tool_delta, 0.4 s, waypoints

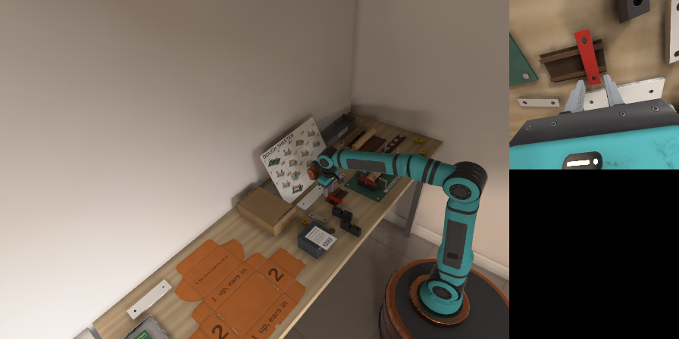R 217 1224 1213, 0 100 0, -70 0 -72, 35. Base. Camera 1269, -8 64 76, 99 13 0

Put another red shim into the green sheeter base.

R499500519500500500500
